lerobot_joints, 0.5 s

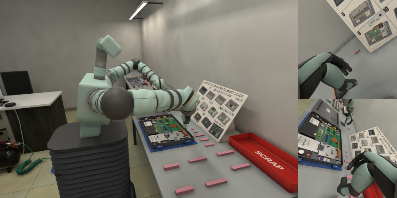R joints 83 108 -75 117 141 -55 -23, 449 -328 162, 0 1 -100, 57 82 1, 14, tips 14 21 90, 14 58 92, 5 37 63. L joints 111 61 -109 107 75 -71 121, 591 196 79, 4 2 -100, -96 -26 -5, 21, tips 13 -23 105, 18 -56 105, 3 -56 105. Torso joints 178. Base. Camera 127 -943 534, 22 92 -32, 97 -25 -3
{"right_j1.pos": 83.5, "right_j2.pos": 108.3, "right_j3.pos": -74.5, "right_j4.pos": 116.8, "right_j5.pos": 141.1, "right_j6.pos": -55.5, "right_j7.pos": -23.3, "right_grip.pos": 17, "right_thumb_x.pos": 14.0, "right_thumb_y.pos": 20.9, "right_thumb_z.pos": 90.1, "right_index_x.pos": 14.4, "right_index_y.pos": 57.5, "right_index_z.pos": 91.8, "right_middle_x.pos": 5.1, "right_middle_y.pos": 36.9, "right_middle_z.pos": 62.6, "left_j1.pos": 111.3, "left_j2.pos": 60.9, "left_j3.pos": -109.5, "left_j4.pos": 107.2, "left_j5.pos": 74.9, "left_j6.pos": -71.3, "left_j7.pos": 120.6, "left_grip.pos": 26, "left_thumb_x.pos": 12.7, "left_thumb_y.pos": -23.0, "left_thumb_z.pos": 104.7, "left_index_x.pos": 17.8, "left_index_y.pos": -56.2, "left_index_z.pos": 105.3, "left_middle_x.pos": 3.0, "left_middle_y.pos": -56.3, "left_middle_z.pos": 105.2, "t1.pos": 178.1, "forward.pos": 0.0, "left.pos": 0.0, "turn_left.pos": 0.0}

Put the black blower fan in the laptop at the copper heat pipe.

{"right_j1.pos": 83.4, "right_j2.pos": 108.2, "right_j3.pos": -74.6, "right_j4.pos": 116.7, "right_j5.pos": 141.1, "right_j6.pos": -55.5, "right_j7.pos": -23.3, "right_grip.pos": 17, "right_thumb_x.pos": 13.9, "right_thumb_y.pos": 20.9, "right_thumb_z.pos": 90.1, "right_index_x.pos": 13.5, "right_index_y.pos": 57.3, "right_index_z.pos": 91.1, "right_middle_x.pos": 5.1, "right_middle_y.pos": 37.0, "right_middle_z.pos": 62.6, "left_j1.pos": 104.2, "left_j2.pos": 70.2, "left_j3.pos": -109.5, "left_j4.pos": 98.9, "left_j5.pos": 73.3, "left_j6.pos": -60.2, "left_j7.pos": 106.0, "left_grip.pos": 26, "left_thumb_x.pos": 12.0, "left_thumb_y.pos": -22.7, "left_thumb_z.pos": 104.7, "left_index_x.pos": 17.9, "left_index_y.pos": -56.2, "left_index_z.pos": 105.3, "left_middle_x.pos": 3.0, "left_middle_y.pos": -55.7, "left_middle_z.pos": 105.2, "t1.pos": 178.3, "forward.pos": 0.1, "left.pos": 0.0, "turn_left.pos": 0.0}
